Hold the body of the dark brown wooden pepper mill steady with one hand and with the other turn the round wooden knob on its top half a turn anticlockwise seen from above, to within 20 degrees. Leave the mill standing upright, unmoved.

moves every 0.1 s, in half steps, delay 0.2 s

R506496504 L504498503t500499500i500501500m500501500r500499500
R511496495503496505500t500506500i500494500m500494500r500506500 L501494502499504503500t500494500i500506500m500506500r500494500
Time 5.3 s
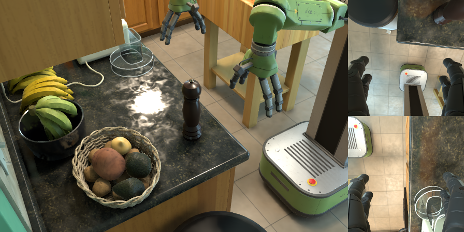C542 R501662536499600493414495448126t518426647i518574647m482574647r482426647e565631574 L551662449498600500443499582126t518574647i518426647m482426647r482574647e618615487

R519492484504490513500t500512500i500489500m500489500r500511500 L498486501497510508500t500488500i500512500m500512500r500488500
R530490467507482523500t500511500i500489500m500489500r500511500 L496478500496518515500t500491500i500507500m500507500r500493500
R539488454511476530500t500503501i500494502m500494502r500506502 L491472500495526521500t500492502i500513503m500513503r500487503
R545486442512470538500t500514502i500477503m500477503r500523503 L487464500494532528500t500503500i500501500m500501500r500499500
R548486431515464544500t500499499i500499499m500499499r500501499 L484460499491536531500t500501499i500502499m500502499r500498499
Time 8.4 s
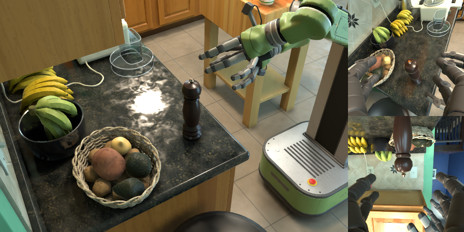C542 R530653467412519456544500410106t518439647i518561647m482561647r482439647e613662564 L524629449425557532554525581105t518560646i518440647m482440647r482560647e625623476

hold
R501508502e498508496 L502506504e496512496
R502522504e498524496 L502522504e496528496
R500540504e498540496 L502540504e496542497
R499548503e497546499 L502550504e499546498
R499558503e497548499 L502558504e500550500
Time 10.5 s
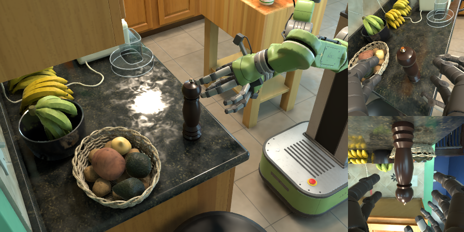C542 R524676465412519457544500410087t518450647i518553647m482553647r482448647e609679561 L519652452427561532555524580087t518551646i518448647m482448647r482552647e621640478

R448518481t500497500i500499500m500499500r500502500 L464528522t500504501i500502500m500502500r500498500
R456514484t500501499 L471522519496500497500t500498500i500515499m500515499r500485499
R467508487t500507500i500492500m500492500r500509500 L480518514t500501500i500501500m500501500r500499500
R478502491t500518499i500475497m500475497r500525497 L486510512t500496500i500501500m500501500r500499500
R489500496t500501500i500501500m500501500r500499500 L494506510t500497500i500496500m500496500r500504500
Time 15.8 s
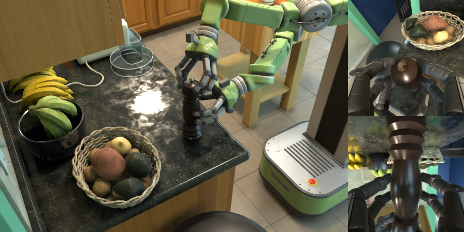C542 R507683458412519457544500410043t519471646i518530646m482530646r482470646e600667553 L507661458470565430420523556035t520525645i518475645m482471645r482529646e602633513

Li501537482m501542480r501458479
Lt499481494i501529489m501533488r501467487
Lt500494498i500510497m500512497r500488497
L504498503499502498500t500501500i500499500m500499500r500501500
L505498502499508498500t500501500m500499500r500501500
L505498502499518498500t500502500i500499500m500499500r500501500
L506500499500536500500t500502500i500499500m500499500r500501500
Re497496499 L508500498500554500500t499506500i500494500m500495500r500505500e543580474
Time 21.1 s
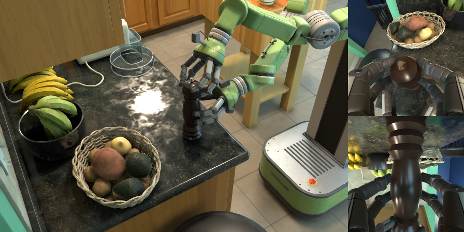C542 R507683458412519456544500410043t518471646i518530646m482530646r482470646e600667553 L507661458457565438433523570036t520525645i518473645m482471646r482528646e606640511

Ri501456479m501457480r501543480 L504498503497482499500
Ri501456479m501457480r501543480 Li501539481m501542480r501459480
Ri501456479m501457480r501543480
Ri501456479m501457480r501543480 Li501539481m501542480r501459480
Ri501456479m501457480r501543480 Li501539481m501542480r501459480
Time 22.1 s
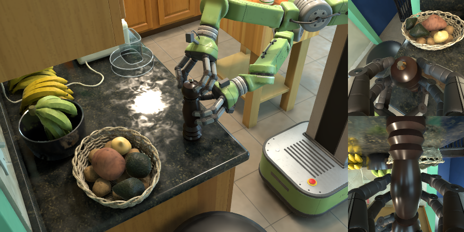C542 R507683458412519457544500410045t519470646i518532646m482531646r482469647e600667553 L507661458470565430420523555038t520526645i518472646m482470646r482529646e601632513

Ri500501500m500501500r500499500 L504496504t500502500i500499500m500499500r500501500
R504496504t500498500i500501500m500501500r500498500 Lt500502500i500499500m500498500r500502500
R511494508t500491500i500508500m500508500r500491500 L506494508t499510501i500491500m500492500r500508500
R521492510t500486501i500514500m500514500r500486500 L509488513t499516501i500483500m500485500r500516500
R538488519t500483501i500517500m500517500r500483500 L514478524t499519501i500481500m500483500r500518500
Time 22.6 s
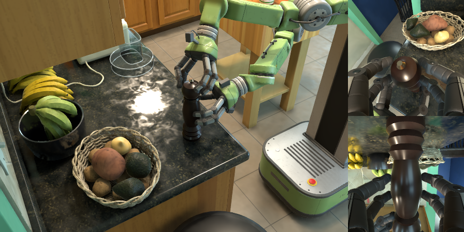C542 R508682458412519457544500410054t519466646i518535647m482535647r482465647e601668553 L507660458471564429420524555047t520531646i518468646m482466647r482533646e601632514

R559478529t500487500i500513500m500513500r500487500 L521466537i500487500m500488500r500512500
R572472536 L523456547i500494500
R575466539 L523454551m500498500
R572462538498502501500 L523454551
R569460535 L522456549
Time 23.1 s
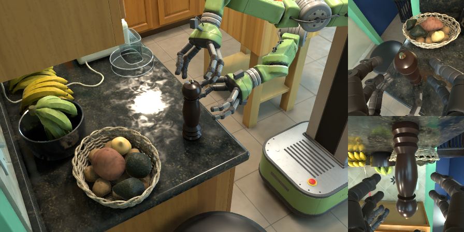C542 R522677465412519456544500410089t519448646i518552647m482552647r482448647e609679562 L511652467470564429420523555083t519549647i518450647m482450647r482549646e603635518

R559460529 L521462541
R546466522 L516468532
R529476513 L511480521
R513488504
hold
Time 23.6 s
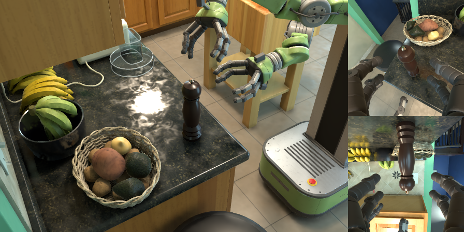C542 R535669472412519457544500410089t519447646i518553647m482553647r482448647e616684567 L515643477470564429420524555083t519550647i518450647m482450647r482549646e604634523

hold
hold
hold
R504498503
R506498499
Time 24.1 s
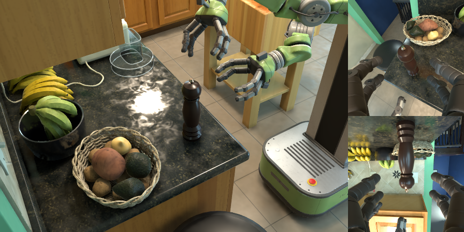C542 R535669472412519457544500410089t519447646i518553647m482553647r482448647e616684567 L515643477471564429420524555083t519550647i518450647m482450647r482549646e604634523

hold
hold
hold
hold
hold
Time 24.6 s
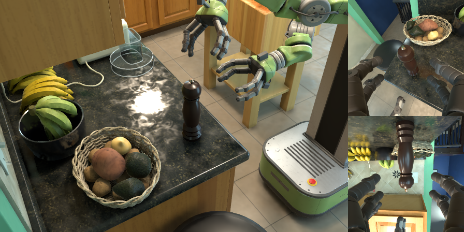C542 R536669472412519457544500410089t519447646i518553647m482553647r482448647e616684566 L515643477471564429420524555083t519550647i518450647m482450647r482549646e604634523

hold
hold
hold
hold
hold
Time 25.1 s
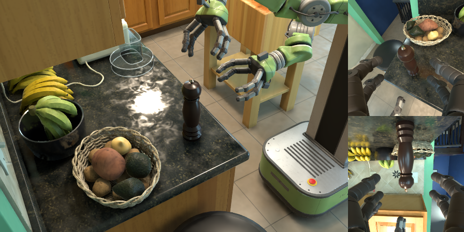C542 R536669472412519457544500410089t519447646i518553647m482553647r482448647e616684566 L515643477471564429420524555083t519550647i518450647m482450647r482549646e604634523

done
